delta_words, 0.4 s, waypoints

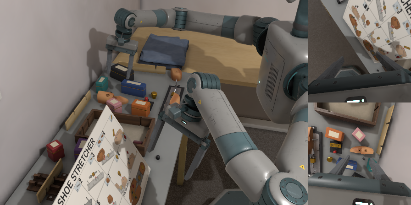R -144 755 1366, -14 99 2, -97 -14 19, 79. L 60 705 752, -30 95 -6, -77 -20 61, 128. Base. Camera 905, 1 55 83, 100 -2 0

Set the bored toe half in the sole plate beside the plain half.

R left 67 down 59 near 18 tipnear 1 tipright 8 open 2 L near 1 tipaway 0 B500500500
